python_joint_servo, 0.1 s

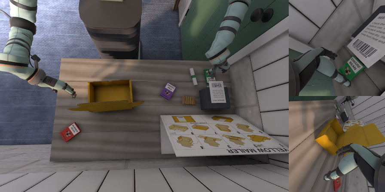R joints 36 32 -8 104 91 -102 -20, 527 -184 867, 29 -5 -96, 21 98 1, 71, tips 13 -3 105, 18 81 106, 3 81 106. L joints 19 86 -29 104 84 -109 157, 392 556 822, 0 -1 -100, 7 -100 1, 80, tips 13 7 104, 18 -86 105, 4 -86 106. Torso joints 213. Base. Camera 671 124 1500, -20 7 -98, 1 100 7
right.servo_j([0.620, 0.560, -0.134, 1.819, 1.591, -1.780, -0.345])
right.gripper.move(0.071)
right.move_thumb(0.013, -0.003, 0.105)
right.move_index(0.018, 0.081, 0.106)
right.move_middle(0.003, 0.081, 0.106)
left.servo_j([0.329, 1.504, -0.503, 1.816, 1.467, -1.910, 2.739])
left.gripper.move(0.080)
left.move_thumb(0.013, 0.007, 0.104)
left.move_index(0.018, -0.086, 0.105)
left.move_middle(0.004, -0.086, 0.106)
torso.move(0.213)
base.move(0.000, 0.000, 0.000)

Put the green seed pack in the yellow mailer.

right.servo_j([0.629, 0.580, -0.087, 1.764, 1.541, -1.761, -0.273])
right.gripper.move(0.080)
right.move_thumb(0.013, -0.007, 0.105)
right.move_index(0.018, 0.084, 0.106)
right.move_middle(0.003, 0.086, 0.106)
left.servo_j([0.332, 1.499, -0.507, 1.815, 1.460, -1.918, 2.745])
left.move_thumb(0.013, 0.007, 0.105)
left.move_middle(0.004, -0.085, 0.106)
